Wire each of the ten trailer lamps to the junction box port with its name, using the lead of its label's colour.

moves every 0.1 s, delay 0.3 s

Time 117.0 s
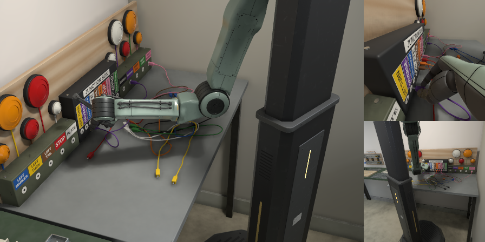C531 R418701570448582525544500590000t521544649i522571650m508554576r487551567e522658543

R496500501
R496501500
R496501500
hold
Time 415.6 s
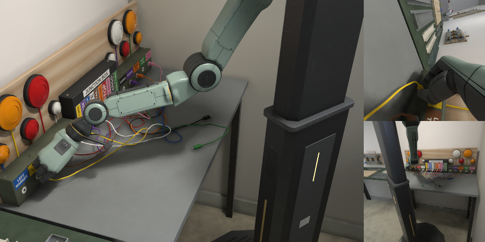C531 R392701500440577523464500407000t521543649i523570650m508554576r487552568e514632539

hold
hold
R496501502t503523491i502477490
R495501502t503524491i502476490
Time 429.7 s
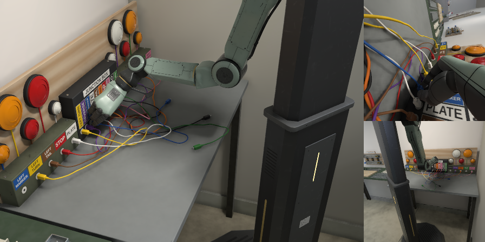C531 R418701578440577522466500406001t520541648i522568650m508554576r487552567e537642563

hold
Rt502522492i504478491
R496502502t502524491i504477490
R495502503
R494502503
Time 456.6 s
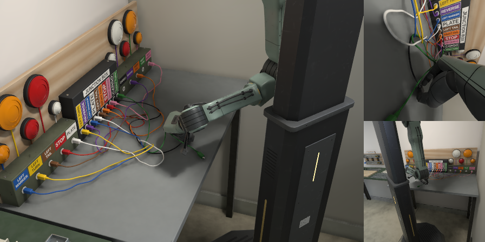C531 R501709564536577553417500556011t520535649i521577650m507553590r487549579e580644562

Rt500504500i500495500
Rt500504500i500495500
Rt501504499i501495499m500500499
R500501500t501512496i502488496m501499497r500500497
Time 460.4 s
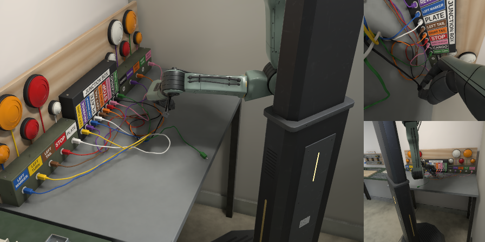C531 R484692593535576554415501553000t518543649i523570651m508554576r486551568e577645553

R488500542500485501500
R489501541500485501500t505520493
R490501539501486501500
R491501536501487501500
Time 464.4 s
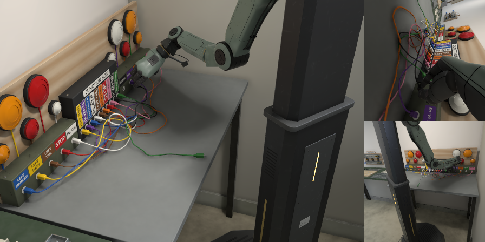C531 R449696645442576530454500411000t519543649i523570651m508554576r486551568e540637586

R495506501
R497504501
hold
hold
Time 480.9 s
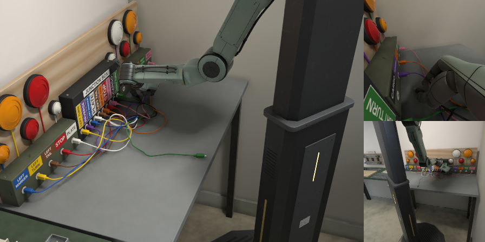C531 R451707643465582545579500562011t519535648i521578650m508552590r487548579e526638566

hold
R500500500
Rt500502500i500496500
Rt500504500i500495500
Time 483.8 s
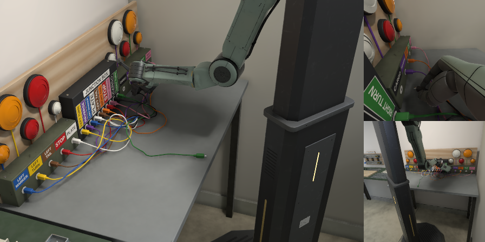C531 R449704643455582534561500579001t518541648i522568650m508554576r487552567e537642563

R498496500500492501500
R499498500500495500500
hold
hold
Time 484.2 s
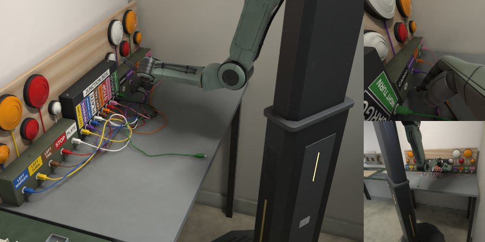C531 R448701642448582525543500590001t519541648i522569650m508554576r487552567e544643562

hold
R499501501500500502500t505518494i502483493
R498502503501499503500i503482493
R497502505502497504500t506519494
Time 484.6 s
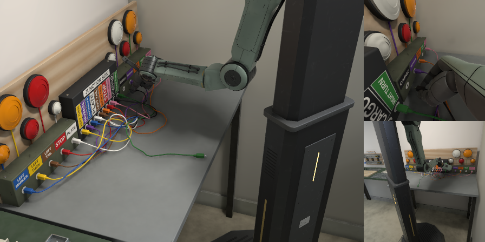C531 R447701642447582522539500592001t519541648i522569650m508554576r487552567e545644561

R497502505502497505500
R497502504501498505500
R498502503501498504500
hold
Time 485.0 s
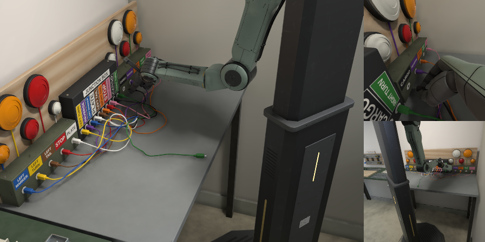C531 R446701643444580522537500593001t520541648i523569650m508554576r487552567e545644561

R500500500
hold
hold
hold
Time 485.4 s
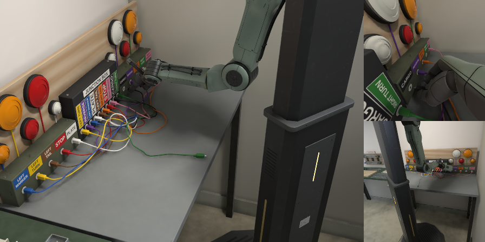C531 R445702645439576522534500594001t520541648i523569650m508554576r487552567e546644561

hold
R497500501
R495501502500499500500
R493501502
R493500502
R494500502
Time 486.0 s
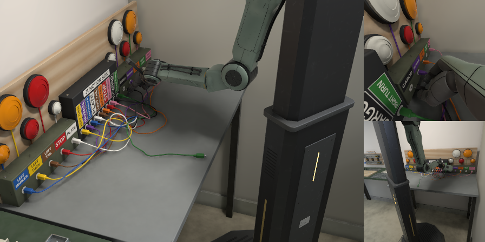C531 R444702645439576522534500594001t520541648i523569650m508554576r487552567e546644562

R496501501
R496500500
R495500501
hold
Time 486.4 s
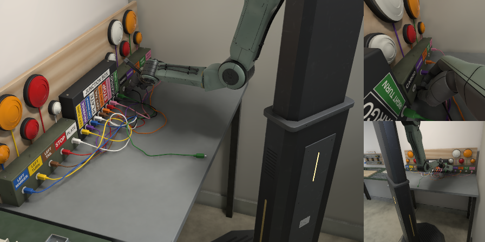C531 R442702646439576522534500594001t520541648i523569650m508554576r487552567e543643563

Rt507519493
hold
hold
Rt508521492i502480492
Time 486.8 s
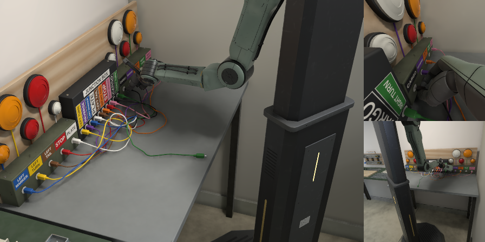C531 R441703646439576522534500594001t519541648i523569650m508554576r487552567e543643563

R496500501t508522492
R495500500
R495500501
R494500501
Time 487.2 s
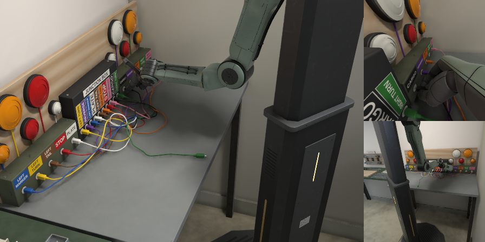C531 R441703646439576522534500594001t519541648i522569650m508554576r487552567e543643563

R493500501
R492500501
R492500501
R491500501
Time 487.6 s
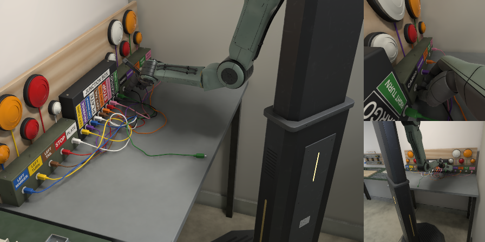C531 R441703646439576522534500594001t519542648i522569650m508554576r487552567e542643563

R490500501
hold
R491500501
hold
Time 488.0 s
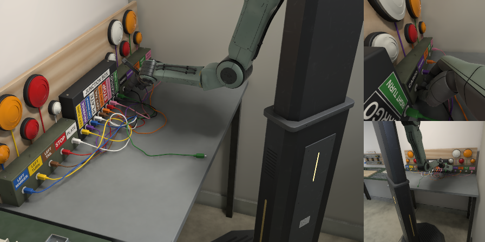C531 R440703646439576522534500594001t519542648i522569650m508554576r487552567e541643564

hold
hold
R494500501501500502500
R495501501501501504500
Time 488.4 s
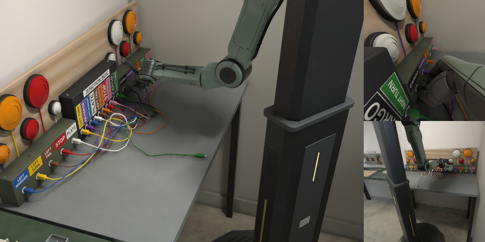C531 R440703646439576522534500594001t519542648i522569650m508554576r487552567e541643564

R494501500501503504500
R493500500501504502500
R492499501500503497500
R491498502498500493500
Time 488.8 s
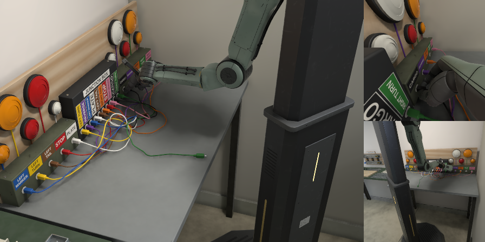C531 R440703646437574523536500593001t519542648i522569650m508554576r487552567e541643564

R491498502497497493500t510522492
R492498503498494496500
R493500503500493501500
R494501503501494505500
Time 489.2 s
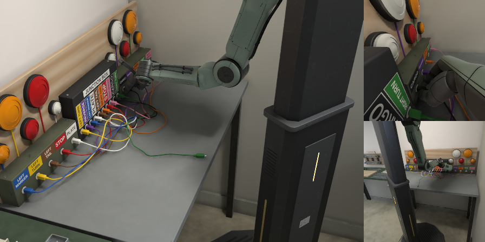C531 R440702646442578524538500592000t519542647i522569650m508554576r487552567e539642564

R493501501502498505500
R493501500501502503500
R493500500501503502500
hold
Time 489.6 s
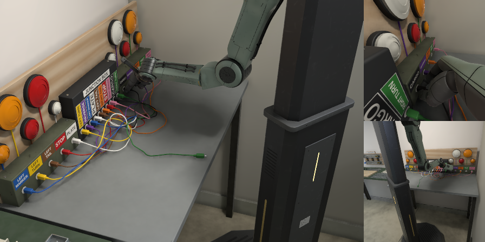C531 R440703646440577519531500595001t519542648i522569650m508554576r487552567e541642565

R492500501
hold
R493500501t510520493i503480493
R497500500t510519493i503482493
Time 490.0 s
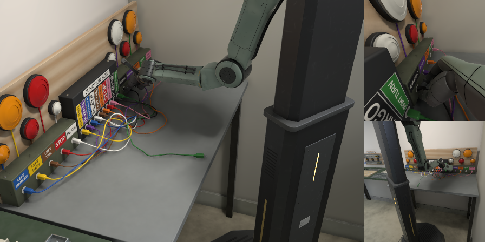C531 R440703646439576522534500594000t519542647i522569650m508554576r487552567e541643564

R502500500t508514496i502487496
R502500500t502505499i500495499
R501499500t499500500i500500499
Rt499500500i500500499
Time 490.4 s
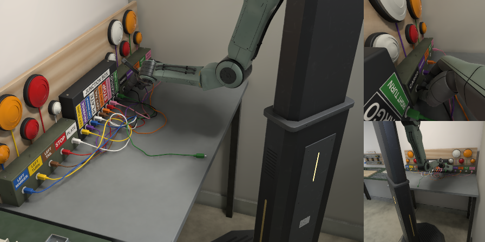C531 R440703646439576522534500594001t520542648i521569650m508554576r487552567e541643564

Rt500500499i500500499
Rt500500499i500501500
Rt500499499
R501499499i500501500
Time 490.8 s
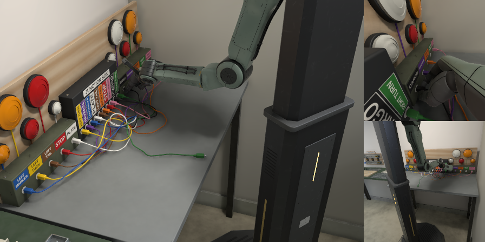C531 R440702646439576522533500594004t519540648i521571650m508554576r487552567e542643564

R501497500
R501495500
R502493499t500501500m500500501r500500501
R503493499t501500501i500502500m500501504r500498505
R505492498t500497501i499505500m500500506r500499506
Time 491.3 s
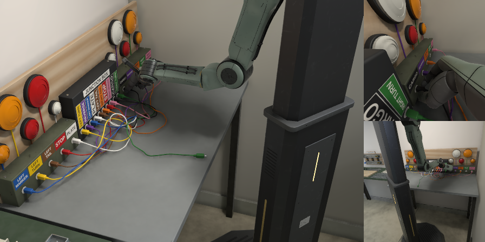C531 R441702646439576522533500594005t519539647i521572650m508554576r487552567e542643563

R511489496500499500500m500498509r500499506
R517486494500498500500t500497501m499499505r500499506
R521486491500496500500r500498505
R522488488499492499500m500500503r500498504
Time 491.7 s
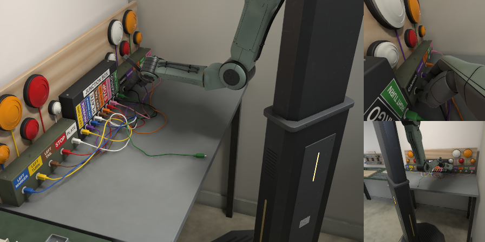C531 R442698645439576522533500594008t519538648i521576650m508554581r487551573e544643562

R519493485499488499500m500500503
R515498484500485499500
R512501483500483499500m500500502
R511501484500482499500m500500502
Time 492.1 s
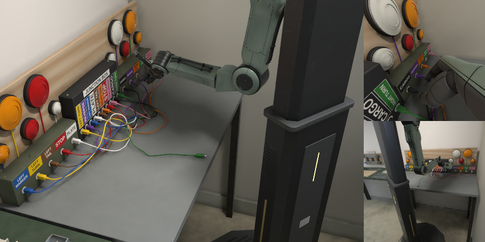C531 R451692640438577516524500597010t519536649i521578650m508553586r487548579e555645557

R511501484500482499500
R511502483500482499500m500500501
R510501483500482499500
R510501483500482499500
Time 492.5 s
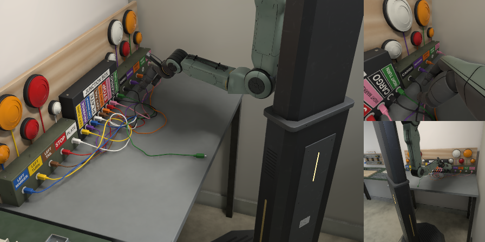C531 R456693632437578499499500600010t519536649i520578650m508553589r487548579e564646551

R510501483501482499500
R510501482501482499500
R510501482500482498500
R510501483500481498500
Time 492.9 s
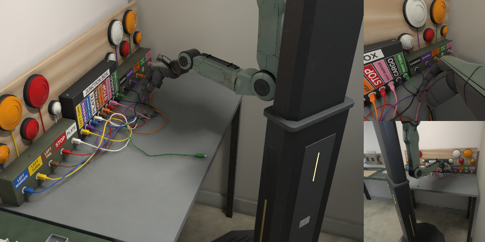C531 R461693623441579483472500596010t519536649i520578650m508553589r487548579e569645547

R509501483501481499500
R509501482501482499500
R510501482500482499500
R510500482500482499500
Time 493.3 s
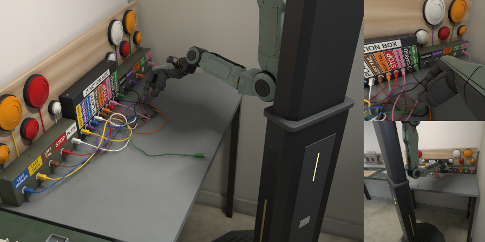C531 R465694615449581469447500585010t519536649i520578650m508553589r487548579e570645545

R509500482501482499500
R509501483501482499500
R509501483501481499500
R509501482501482499500
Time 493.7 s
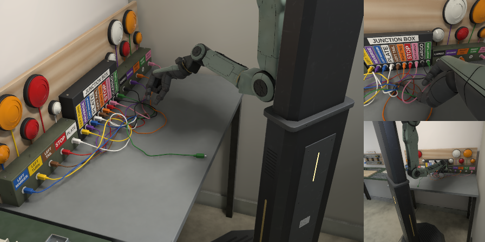C531 R470694606460582458426499568010t519536649i520578650m508553589r487548579e569645544

R509501482501482499500
R509501482501482499500
R509500482501482499500
R509501481500482499500
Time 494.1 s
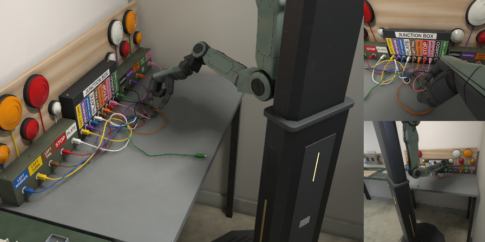C531 R474694598474583451411499545010t519536649i521578650m508553589r487548579e568645546

R509501482501482499500
R509501482501482500500
R509501481501482500500
R509501481501482499500
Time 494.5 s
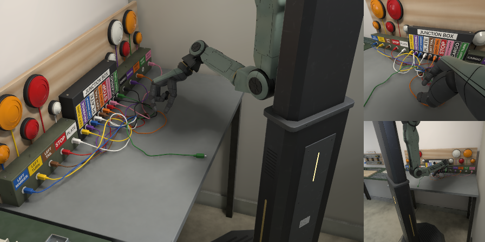C531 R478695589489584447402499519010t519536649i521578650m508553589r487548579e566646548

R509500481501482499500
R509500481501482500500
R509500481501482500500
R509500480501482500500
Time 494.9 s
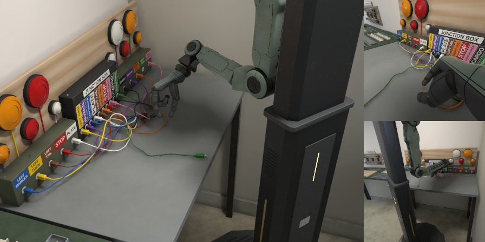C531 R483695581504586449400500492010t519536649i520578650m508553589r487548579e565646550

R509501480501483501500
R509501480500483501500
R509501480500482500500
R509501481501482500500
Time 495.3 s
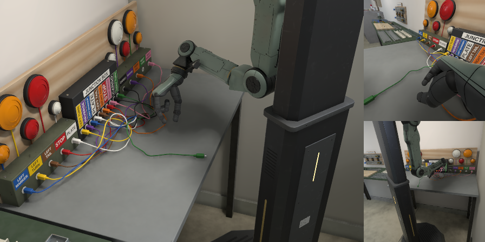C531 R487695572517587454406500465010t519536649i520578650m508553589r487548579e564646552

R510501480501483501500
R510501480501483501500
R510502480500482501500
R510502480500482501500
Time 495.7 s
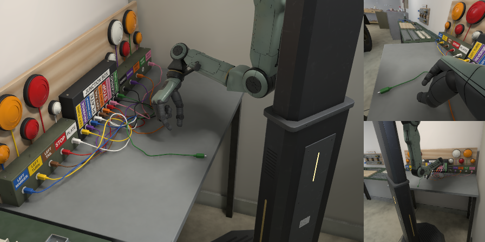C531 R491696564528588461419500441010t519536649i520578650m508553589r487548579e563646552

R510503480501483500500
R510503480501483501500
R511503479501484503500
R511503480501485504500
